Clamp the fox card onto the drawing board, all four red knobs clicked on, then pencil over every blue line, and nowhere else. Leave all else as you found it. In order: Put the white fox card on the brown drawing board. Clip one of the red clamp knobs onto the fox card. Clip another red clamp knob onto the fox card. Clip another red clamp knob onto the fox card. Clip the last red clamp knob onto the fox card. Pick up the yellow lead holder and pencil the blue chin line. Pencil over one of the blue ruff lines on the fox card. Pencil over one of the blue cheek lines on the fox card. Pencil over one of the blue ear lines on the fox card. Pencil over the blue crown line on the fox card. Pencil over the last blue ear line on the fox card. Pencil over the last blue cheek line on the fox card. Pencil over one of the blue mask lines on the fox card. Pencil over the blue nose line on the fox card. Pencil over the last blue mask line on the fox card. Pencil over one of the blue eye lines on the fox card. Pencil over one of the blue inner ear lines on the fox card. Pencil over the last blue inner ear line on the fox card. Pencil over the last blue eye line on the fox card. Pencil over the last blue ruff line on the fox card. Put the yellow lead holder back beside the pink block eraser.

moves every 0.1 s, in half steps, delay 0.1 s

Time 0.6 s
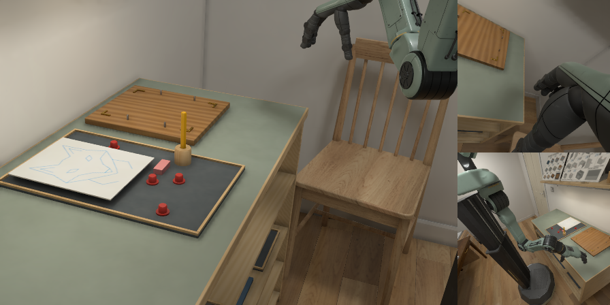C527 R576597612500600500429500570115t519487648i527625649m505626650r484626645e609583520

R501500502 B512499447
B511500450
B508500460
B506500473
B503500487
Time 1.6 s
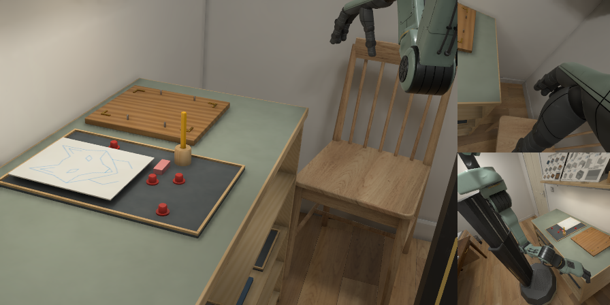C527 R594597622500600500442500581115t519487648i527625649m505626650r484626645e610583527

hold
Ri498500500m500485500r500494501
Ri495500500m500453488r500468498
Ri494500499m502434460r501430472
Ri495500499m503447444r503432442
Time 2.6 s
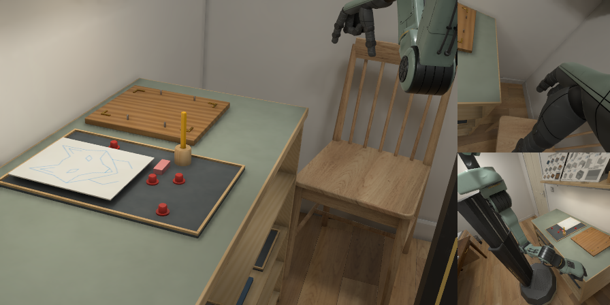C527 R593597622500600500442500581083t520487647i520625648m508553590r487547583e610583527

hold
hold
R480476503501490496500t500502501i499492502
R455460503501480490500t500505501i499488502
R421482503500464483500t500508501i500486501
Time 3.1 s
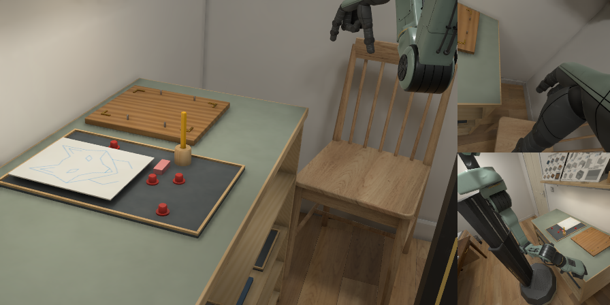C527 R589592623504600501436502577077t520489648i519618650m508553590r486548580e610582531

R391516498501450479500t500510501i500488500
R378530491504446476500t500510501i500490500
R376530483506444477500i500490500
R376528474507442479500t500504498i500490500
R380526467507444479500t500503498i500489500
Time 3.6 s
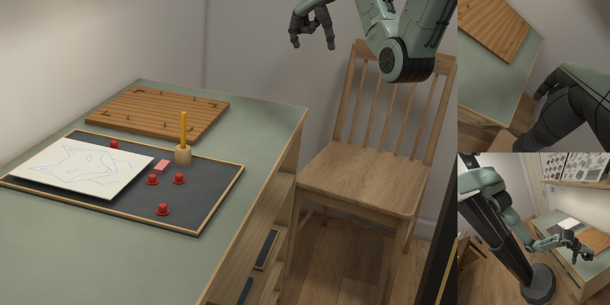C527 R558599620524596512409518536055t520502650i520599650m508553590r486548580e600580538

R381524460507444479500t500506499i500489500
R381524452509444480500t500509500i500495500
R386522445509444483500t500510500i500496500
R390520438509444483500t500511500
R394516430510446484500t500511500
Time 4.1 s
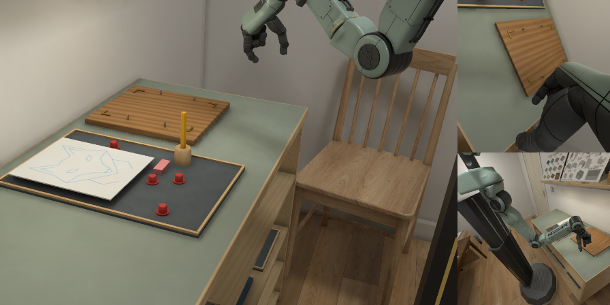C527 R526604607531589534408537488038t520514649i520589650m508553589r486548580e586578538

R400516425510446484500t500504500i500495500
R404514421510446484500t501519497i503480495m500500497r500501497
R407512415510448484500t500501500i500501500m499500500r500501500
R412512409511448486500t500501500m500500501r500500501
R418510407511448486500m500500502
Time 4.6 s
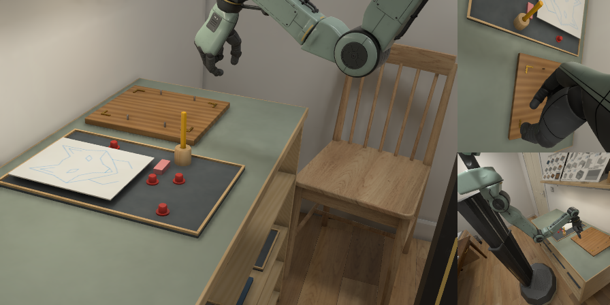C527 R499608586521579558432554451025t520525648i520585650m508553589r486549579e574576532

R425510402511448486500
R429508398511450486500
R437506394511450489500
R441504392511450489500
R446504390511450489500
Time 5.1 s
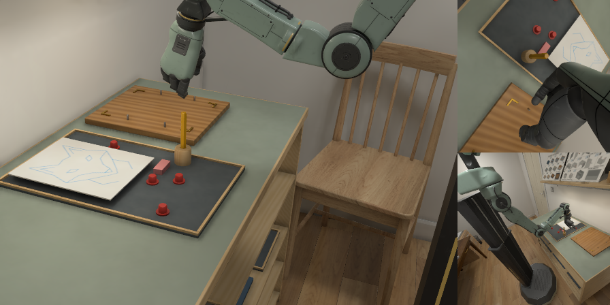C527 R479609558499569572469569434028t520524648i520588650m508553590r486548580e564573521

R454504385511452489500
R461504384513452490500
R465502383514452489500
R471502383513454490500
R476504383513456490500
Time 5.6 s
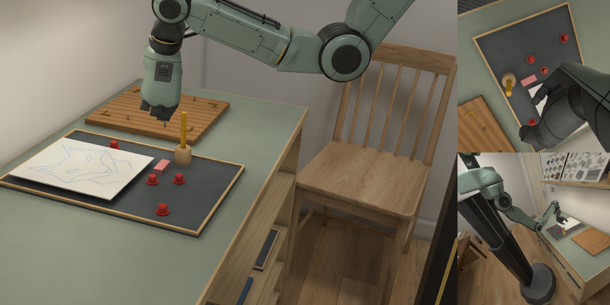C527 R466610525472561575508579439028t520524648i520589650m508553590r486548580e558570507

R480514392511458492500
R483526404510462493500
R485544425508472494500
R486558446507480496500
R489566469503486497500
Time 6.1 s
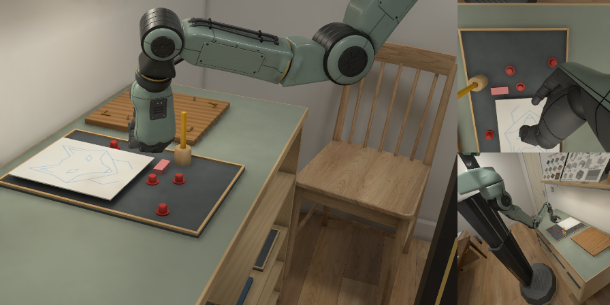C527 R461619501454555569530583454028t520524648i520589650m508553590r486548580e556568496

R492564486
R496560499497498500500
R499554504497498500500
R501532504
hold
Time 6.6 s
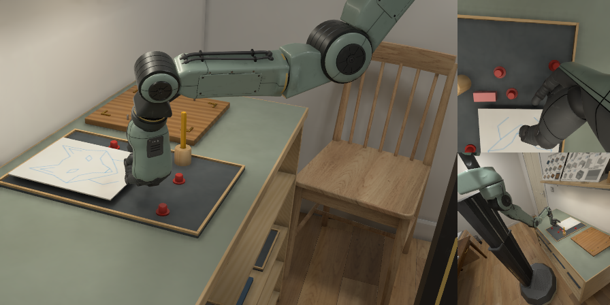C527 R459634499452556568533583455028t520524648i520589650m508553590r486548580e554567496

R501500501
hold
hold
R500500500
R499510496
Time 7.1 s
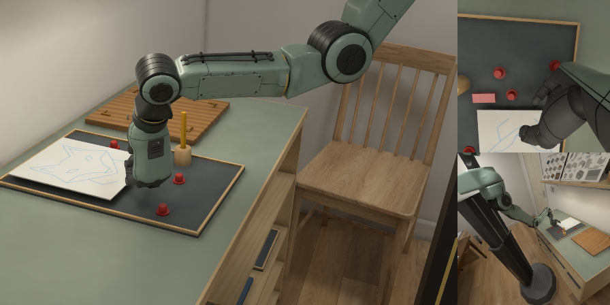C527 R459634500452556567533583454028t520524648i520589650m508553590r486548580e555567496

R496528490
R496534490
R497528492
R499520493
R500512497
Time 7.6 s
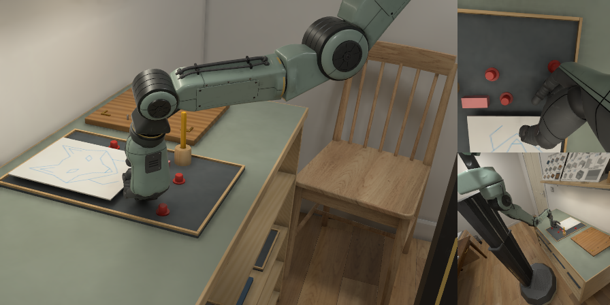C527 R458641497452556568532583455026t520524648i520586650m508553590r486548580e552564494

R500508500
Ri499505500
hold
Ri498507501
Ri498508501
R487502507i498509501
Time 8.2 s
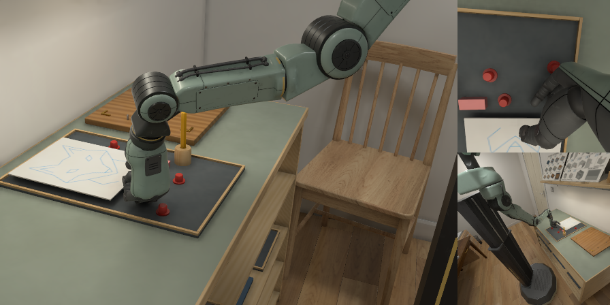C527 R458641497452556567533583454025t520524648i520584649m508553590r486548580e551564494

R462500515i498510501
R442500521i498510501
R441500523i498509501
R463500514i498509501
Ri498509501
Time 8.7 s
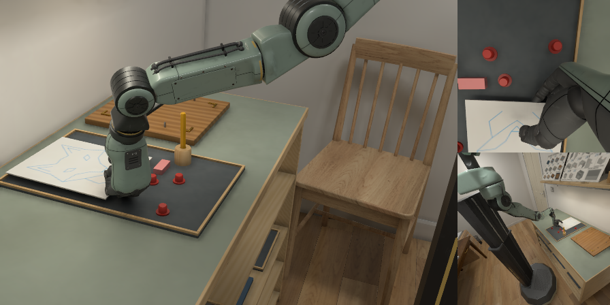C527 R447641501452556568533583454028t520524648i520588650m508553590r486548580e538553493

hold
hold
R486504506
R476506510
R482506510i499506500
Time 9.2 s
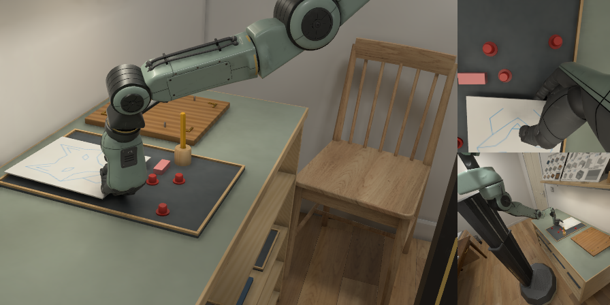C527 R445640502452556567533583454028t520524648i519590651m508553590r486548580e534548493

hold
hold
hold
R500502503504500504500t500503501i500496500
R500500500510500507500t500504501i500494500
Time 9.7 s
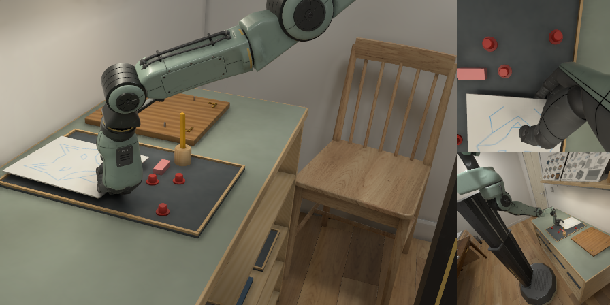C527 R444640502452555568532583455028t520524649i519590650m508553590r486548580e534548493

R501498499511500509500t500504500
R501494499510500507500t500505500i500498500
R504496499510500507500t500505500
R503496497510500507500t500504500
R501498496510500507500t499505500
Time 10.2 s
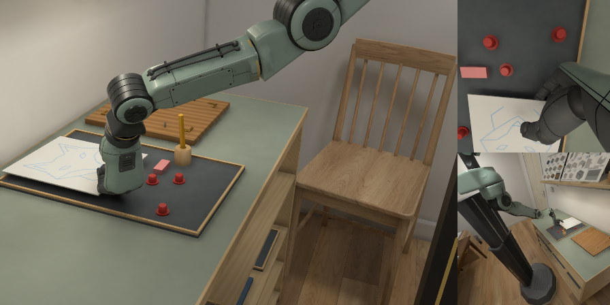C527 R445639502448545573526589463019t520531649i519586651m508553590r486548580e537551491

R501496496510500507500t499505499
R503496497510500507500t500505499
R503496497510500507500t500504500i500498499
R503496497508500506500
R503498497508500506500t500502500
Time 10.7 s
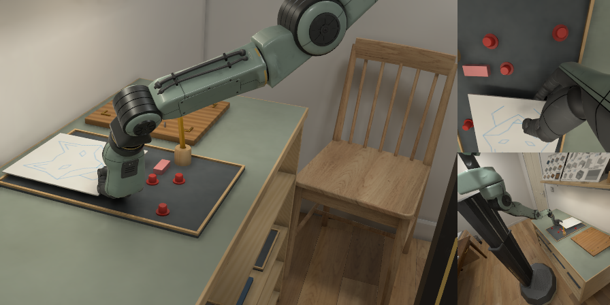C527 R445638501446535576520593471013t519538649i520586650m508553590r486548580e539552488

R504498499510500507500t500503500i500499500
R503496497510498507500t500504500
R503496497510498507500i500499500
R503496497508500506500t500503500
R501498499506500503500t500504500
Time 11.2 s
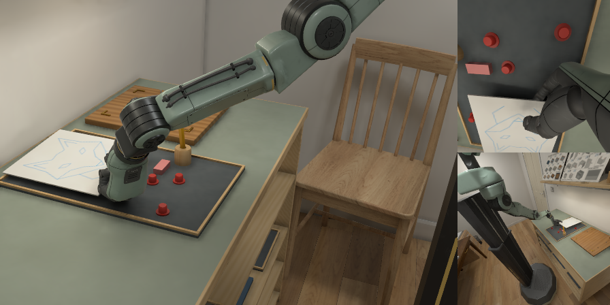C527 R445637501443525578515597479009t520542649i519587650m508553590r486548580e540553486

hold
Rt500503500
R500498500t500504500
hold
Rt500504500
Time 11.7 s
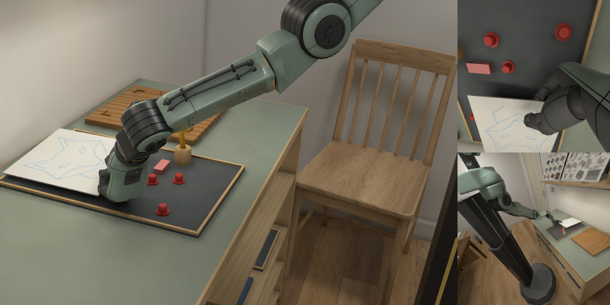C527 R445636500443524579514597480003t520547649i519587650m508553590r486548580e540552485

Rt500502499i501494499
Rt501514494i502481496m500500497r500500498
R501500501t503527487i505467490m500499496r500500496
R503500503t505535480i507461484m500500496
Rt504526485i505471487m500500496r500500496
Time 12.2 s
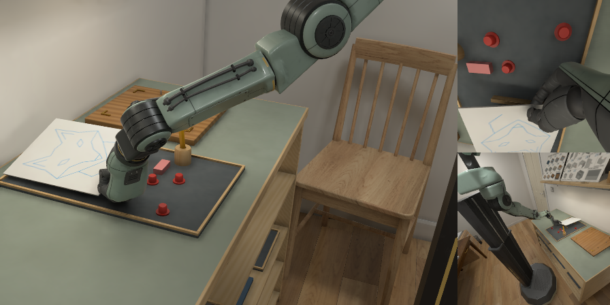C527 R445637501443525579514597480000t520559644i521574648m508552586r487548576e541553486

Rt504524488i505473489m500500496r500500497
Rt503523488i501472488m500500496r500500497
Rt504525486i496469485m500500496r500501497
R500496500500500503500t509525486i503467484m500500496r500501497
R504484499499500507500t512526485r500501497
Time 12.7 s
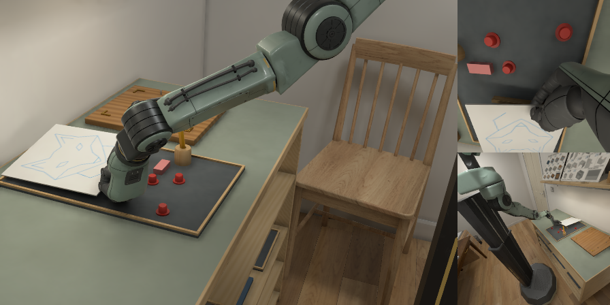C527 R445636501443524579513597480000t515561643i521574648m508553580r486549571e541554486

R507476499499500510500m500500497r500501497
R510476499499500510500
R507476499500498511500m500501497r500502498
R508470497499498516500
R511458497497498520500t513527485i506468485
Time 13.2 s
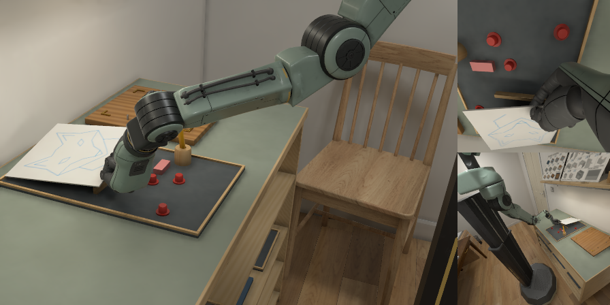C527 R447629500440520577503597478000t515561644i522574648m508554577r486551568e554565490

R514450497497496523500
R517450497497496523500t514528484
R514458497497498520500
R506478500500500511500
R500494500t516528483i506469485
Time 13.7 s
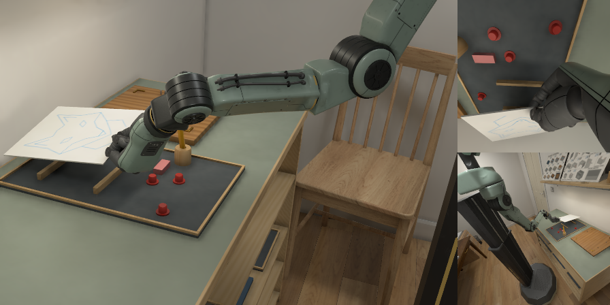C527 R451618499435513575488596474000t515560644i522573648m508554576r486551567e566573494

hold
hold
R503466503
R506434511
R515430541499500501500
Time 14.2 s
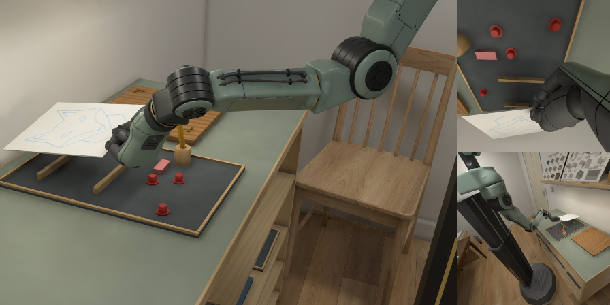C527 R451611500435512575488596474000t515560644i521573648m508554576r486551567e567573494

R528446571497500503500t517529483i506470486
R537470591
R542490599499500501500
R542500599497500503500
R542504599497502503500t518529483
